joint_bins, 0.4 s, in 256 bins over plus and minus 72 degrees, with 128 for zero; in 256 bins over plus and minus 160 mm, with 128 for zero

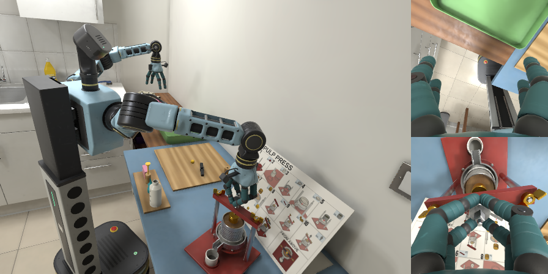R joints 41 133 -66 82 -57 81 54, 162 -692 1023, 0 0 -100, 18 98 0, 0, tips 19 -6 129, 19 6 130, -19 8 130, -19 -8 130. L joints 120 32 -101 68 -68 105 -53, 536 198 1132, 0 0 -100, 0 -100 0, 112, tips 19 66 131, 19 -66 131, -19 -66 131, -19 66 131. Torso joints 657. Base. Camera -354 -947 1508, 70 56 -45, 66 -75 10

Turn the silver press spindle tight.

113 132 126 128 143 120 203 0 128 128 128 128 128 128 128 128 128 128 128 128 128 128 128 128 128 128 128 255 128 128 128 128 128 128 128 128 128 128 128 128 128 128 128 128
